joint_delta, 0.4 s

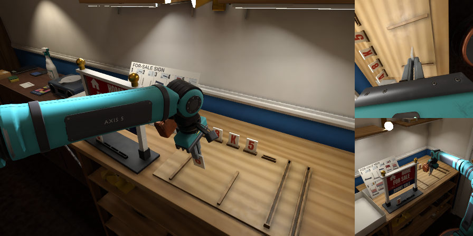R joints 14 -6 103 1 69 -109, 634 -139 140, 23 -4 -97, -97 -8 -23, 5. Base. Camera 202 -448 600, 64 57 -52, 65 -76 -4

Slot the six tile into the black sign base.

R408408584479488604495 B500500500
